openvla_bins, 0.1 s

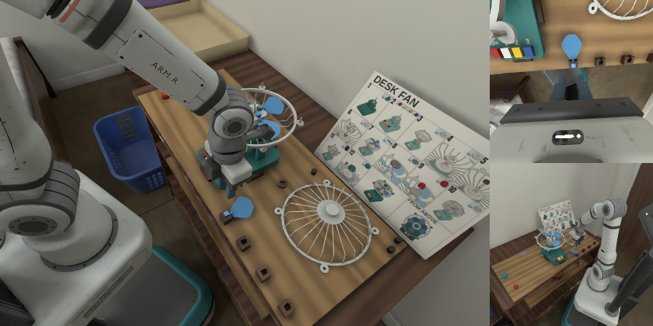R -41 58 617, -7 64 77, 56 66 -50, 24. Base. Camera 674, 3 -63 -78

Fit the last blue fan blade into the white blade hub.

127 138 138 128 128 128 55 128 128 128
